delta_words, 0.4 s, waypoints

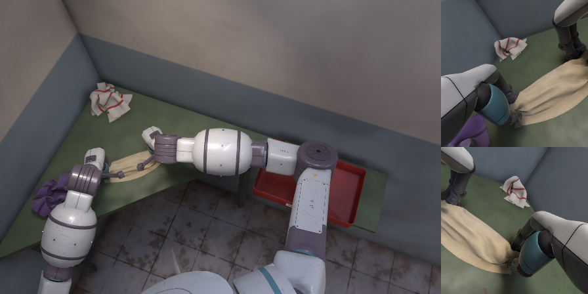R -239 1265 583, 0 100 1, -47 -1 88, 9, tips 21 37 153, 30 68 155, 6 64 155. L -417 1264 505, 0 100 0, 31 0 -95, 6, tips 21 -39 154, 30 -66 156, 6 -65 155. Base. Camera 1286, 0 90 43, 100 0 0

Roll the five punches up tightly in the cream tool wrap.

R down 4 away 1 tipaway 0 close 9t501509499i500492499m500497500 L down 4 away 1 tipaway 0 close 6t502473491i498519492m500509495 B500500500
